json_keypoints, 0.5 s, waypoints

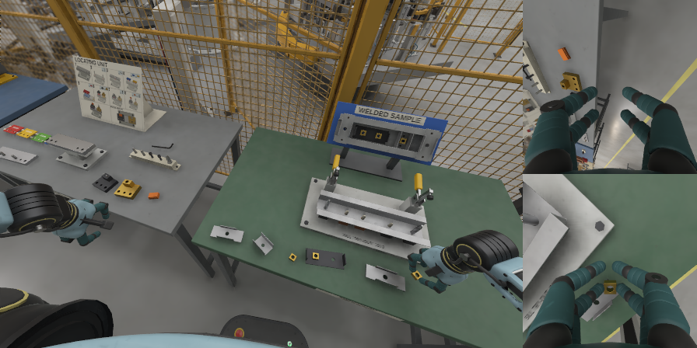R 349 -419 881, 8 -10 -99, -85 -53 -2, 7, tips 19 -13 130, 19 11 130, -19 17 131, -19 -16 131. L 302 500 990, 27 30 -91, -96 4 -27, 32, tips 19 24 131, 19 -24 131, -19 -24 131, -19 24 131. Base. Camera 127 11 1505, 63 10 -77, 15 -99 0
{"right": {"points": [338.5, -407.5, 999.7, 360.2, -411.8, 881.0, 337.1, -426.4, 880.4], "thumb": [18.6, -12.9, 130.5], "index": [18.6, 10.6, 129.9], "middle": [-18.6, 16.5, 131.3], "ring": [-18.6, -15.9, 131.3]}, "left": {"points": [269.8, 463.5, 1100.1, 276.7, 501.1, 983.4, 326.9, 498.8, 997.3], "thumb": [18.6, 24.0, 130.8], "index": [18.6, -24.3, 130.9], "middle": [-18.6, -23.7, 131.2], "ring": [-18.6, 23.8, 130.9]}, "base": [0.0, 0.0, 0.000]}

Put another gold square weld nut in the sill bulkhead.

{"right": {"points": [328.8, -273.1, 1015.9, 372.8, -269.0, 903.2, 348.8, -288.8, 897.6], "thumb": [18.6, -14.2, 131.0], "index": [18.6, 13.8, 131.0], "middle": [-18.6, 12.1, 131.2], "ring": [-18.6, -12.6, 131.0]}, "left": {"points": [269.8, 464.1, 1099.8, 276.7, 501.7, 983.1, 326.9, 499.4, 997.0], "index": [18.6, -24.4, 130.8], "middle": [-18.6, -23.1, 130.6], "ring": [-18.6, 23.6, 130.4]}}
